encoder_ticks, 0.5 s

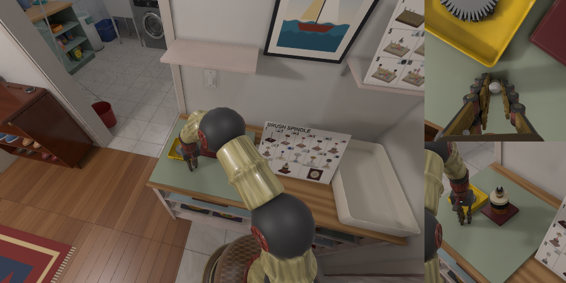R joints -32 32 35 78 -1 35 9, 555 328 860, 0 -1 -100, 40 -92 1, 18. Torso joints 286. Camera 53 199 1769, 60 2 -80, 4 -100 0
1683,2414,2445,2933,2041,2447,2150,18,286

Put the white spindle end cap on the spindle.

1686,2363,2425,2953,2042,2498,2145,10,286
